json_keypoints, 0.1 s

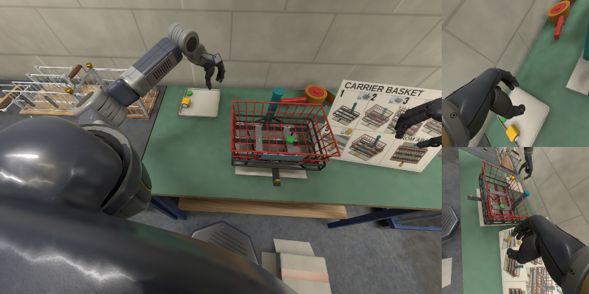R 525 -284 278, 0 0 -100, 26 97 0, 30, tips 15 24 124, 21 70 125, 4 69 125, -13 70 122, -27 72 109. L 607 329 174, 1 0 -100, -99 16 -1, 46, tips 15 -16 124, 24 -77 125, 6 -77 125, -10 -40 66, -22 -39 60. Base. Head 28 58. Camera 95 32 617, 47 24 -85, 46 -89 0
{"right": {"points": [524.8, -283.2, 398.3, 518.6, -307.8, 278.3, 531.5, -259.3, 278.2], "thumb": [15.3, 24.1, 124.2], "index": [21.3, 69.6, 125.2], "middle": [3.9, 69.0, 125.3], "ring": [-12.6, 70.1, 122.0], "little": [-27.3, 72.0, 109.2]}, "left": {"points": [606.6, 328.8, 293.8, 575.0, 334.1, 173.5, 639.8, 323.7, 174.0], "thumb": [15.2, -16.3, 124.4], "index": [23.9, -77.2, 125.1], "middle": [5.9, -76.9, 125.2], "ring": [-9.9, -40.0, 66.1], "little": [-21.5, -38.8, 59.5]}, "base": [0.0, 0.0, 0.000], "head": [0.481, 1.014]}

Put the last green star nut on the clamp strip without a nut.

{"right": {"points": [525.0, -283.3, 398.2, 518.7, -307.8, 278.3, 531.6, -259.4, 278.2], "thumb": [15.0, 23.8, 124.2], "index": [21.3, 69.1, 124.8], "middle": [3.9, 68.9, 125.4], "ring": [-12.6, 70.2, 122.0], "little": [-27.3, 72.7, 108.9]}, "left": {"points": [623.8, 372.2, 272.0, 590.8, 372.8, 152.0, 656.9, 373.8, 152.0], "thumb": [15.7, -16.2, 124.4], "middle": [5.9, -77.3, 125.4], "ring": [-9.9, -39.9, 66.0], "little": [-21.3, -38.8, 59.6]}}
